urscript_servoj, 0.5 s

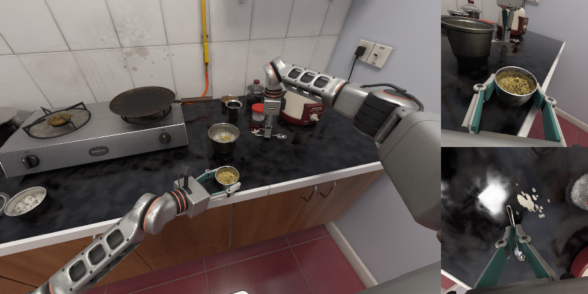R joints 85 33 -83 55 -136 112 102, 692 -374 27, -4 -6 -100, 89 -45 -1, 6. L joints 28 19 -58 111 -161 41 -7, 496 -132 23, 44 -85 -31, -89 -46 0, 74. Torso joints 274. Camera 134 -20 516, 72 -18 -67, -24 -97 0
servoj([1.4775, 0.5701, -1.4452, 0.9674, -2.3730, 1.9625, 1.7849]) # right
rq_move(245) # right
servoj([0.4874, 0.3241, -1.0087, 1.9458, -2.8145, 0.7178, -0.1232]) # left
rq_move(123) # left
set_torso([0.274])

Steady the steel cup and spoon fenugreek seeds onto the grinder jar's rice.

servoj([1.4636, 0.5706, -1.4412, 0.9671, -2.3735, 1.9464, 1.7928]) # right
rq_move(198) # right
servoj([0.4923, 0.3226, -1.0092, 1.9413, -2.8084, 0.7235, -0.1222]) # left
rq_move(61) # left
